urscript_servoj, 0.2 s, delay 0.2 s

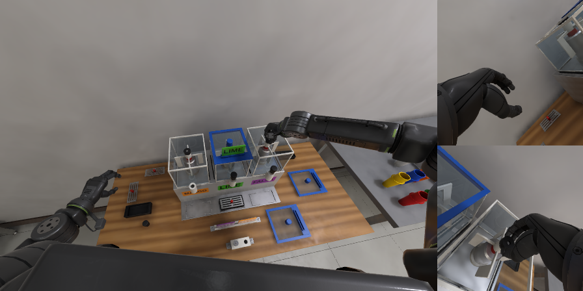R joints 90 48 -112 102 51 -46 62, 569 -181 351, -1 0 -100, 98 21 -1, 21, tips 12 24 104, 20 57 105, 4 58 105, -8 34 49, -18 33 44. L joints -63 40 30 124 140 3 -92, 335 415 315, 56 0 -83, -83 1 -56, 34, tips 13 -16 105, 20 -62 105, 5 -63 105, -8 -34 55, -18 -33 50. Torso joints 911. Base. Head 5 52. Camera 129 6 848, 61 5 -79, 8 -100 0
servoj([1.5794, 0.8357, -1.9517, 1.7818, 0.8966, -0.7991, 1.0867]) # right
rq_move(188) # right
set_thumb([0.012, 0.024, 0.104]) # right
set_index([0.020, 0.057, 0.105]) # right
set_middle([0.004, 0.058, 0.105]) # right
set_ring([-0.008, 0.034, 0.049]) # right
set_little([-0.018, 0.033, 0.044]) # right
servoj([-1.0914, 0.7048, 0.5199, 2.1653, 2.4422, 0.0460, -1.6047]) # left
rq_move(147) # left
set_thumb([0.013, -0.016, 0.105]) # left
set_index([0.020, -0.062, 0.105]) # left
set_middle([0.005, -0.063, 0.105]) # left
set_ring([-0.008, -0.034, 0.055]) # left
set_little([-0.018, -0.033, 0.050]) # left
set_torso([0.911])
set_base([0.000, 0.000, 0.0000])
set_head([0.0790, 0.9036])

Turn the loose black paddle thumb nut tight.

servoj([1.5699, 0.6125, -1.9433, 1.7204, 0.8704, -1.3929, 1.9492]) # right
rq_move(234) # right
set_thumb([0.014, 0.035, 0.100]) # right
set_index([0.019, 0.050, 0.103]) # right
set_middle([0.004, 0.051, 0.103]) # right
set_ring([-0.008, 0.034, 0.048]) # right
set_little([-0.018, 0.034, 0.043]) # right
servoj([-1.0868, 0.6988, 0.5167, 2.1619, 2.4385, 0.0411, -1.6072]) # left
rq_move(145) # left
set_thumb([0.013, -0.015, 0.105]) # left
set_middle([0.005, -0.063, 0.106]) # left
set_ring([-0.008, -0.034, 0.054]) # left
set_torso([0.912])
set_base([0.000, 0.000, 0.0001])
